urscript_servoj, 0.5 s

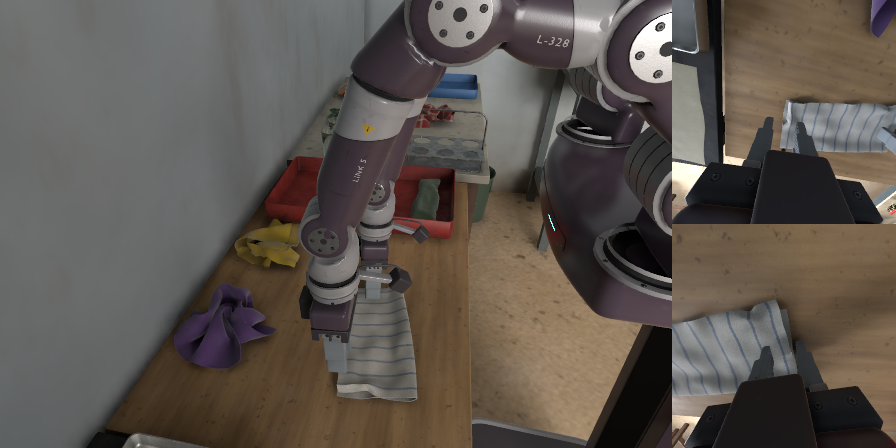R joints -22 53 32 81 17 14 -8, 423 -28 798, -1 7 -100, 23 -97 -7, 34. L joints 6 35 35 91 0 22 0, 423 229 884, -5 0 -100, 10 -100 0, 31. Torso joints 776. Base. Camera 297 685 1419, 23 -81 -55, -97 -26 -2
servoj([-0.3771, 0.9272, 0.5506, 1.4066, 0.2970, 0.2493, -0.1455]) # right
rq_move(163) # right
servoj([0.1072, 0.6026, 0.6120, 1.5903, -0.0038, 0.3809, -0.0078]) # left
rq_move(172) # left
set_torso([0.776])
set_base([0.000, 0.000, 0.0000])

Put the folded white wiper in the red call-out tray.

servoj([-0.3766, 0.9483, 0.5496, 1.3888, 0.2997, 0.2475, -0.1490]) # right
servoj([0.1071, 0.6043, 0.6112, 1.5884, -0.0038, 0.3824, -0.0077]) # left
